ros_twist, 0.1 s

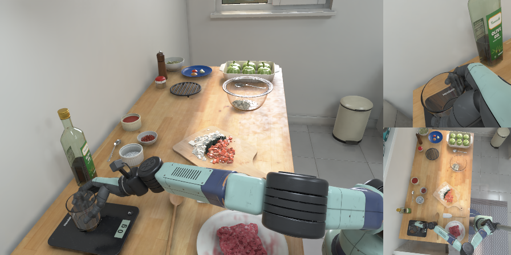R 799 116 965, 53 66 -53, 79 -62 2, 66, tips 16 7 124, 21 87 125, 4 89 125, -12 88 122, -27 82 109. Camera 348 559 1556, 22 -81 -54, -97 -22 -6

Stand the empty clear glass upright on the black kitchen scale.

twist: {linear: {x: 0.001, y: 0.001, z: -0.009}, angular: {x: 0.00, y: 0.00, z: 0.00}}
gripper: {position: 0.051}
thumb: {thumb_x: 0.000, thumb_y: 0.000, thumb_z: 0.000}
index: {index_x: 0.000, index_y: 0.000, index_z: 0.000}
middle: {middle_x: 0.000, middle_y: 0.000, middle_z: 0.000}
ring: {ring_x: 0.000, ring_y: 0.000, ring_z: 0.000}
little: {little_x: 0.000, little_y: 0.000, little_z: 0.000}
